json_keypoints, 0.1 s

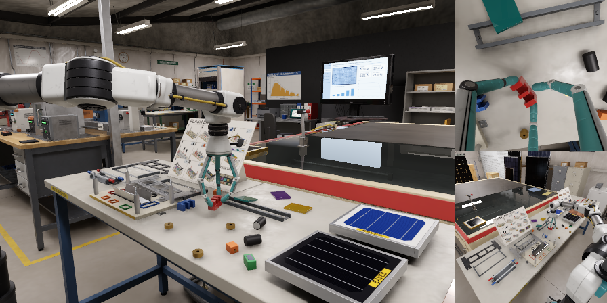R 621 -467 56, 0 0 -100, -52 -85 0, 40, tips 0 -35 199, 8 4 193, -27 22 200. Base. Camera 93 -1220 374, 59 79 -18, 80 -60 -2
{"arm": {"points": [621.6, -467.2, 175.6, 637.0, -441.9, 55.5, 605.7, -492.8, 55.7], "thumb": [0.0, -34.6, 199.0], "index": [8.0, 4.4, 193.4], "middle": [-27.2, 22.1, 199.5]}, "base": [0.0, 0.0, 0.000]}

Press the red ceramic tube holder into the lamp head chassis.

{"arm": {"points": [621.4, -466.8, 176.2, 633.0, -447.7, 56.1, 609.3, -486.2, 56.2], "thumb": [0.0, -16.6, 195.1], "index": [7.8, 4.3, 193.0], "middle": [-11.2, -3.0, 192.5]}, "base": [0.0, -0.1, 0.000]}
